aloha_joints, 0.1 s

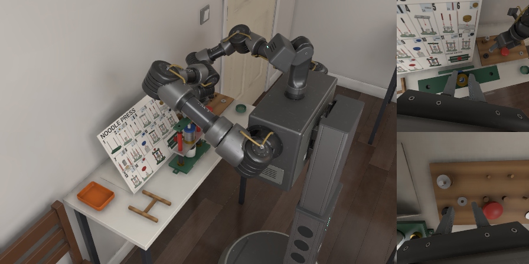R joints 95 21 -126 72 -58 14 -48, 613 -260 65, 0 0 -100, 20 -98 0, 40. L joints 114 1 -106 116 -67 -13 2, 493 -24 255, 44 -19 -88, -38 -92 0, 25. Torso joints 744. Base. Camera -260 1092 1322, 40 -64 -66, -85 -53 -1
[1.992, 0.018, -1.846, 2.020, -1.166, -0.235, 0.035, 0.23, 1.654, 0.368, -2.203, 1.265, -1.006, 0.246, -0.829, 0.37, 0.744, 0.000, 0.000, 0.000]

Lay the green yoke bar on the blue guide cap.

[1.981, 0.017, -1.853, 2.023, -1.164, -0.249, 0.036, 0.13, 1.654, 0.369, -2.202, 1.265, -1.006, 0.246, -0.829, 0.37, 0.744, 0.000, 0.000, 0.000]
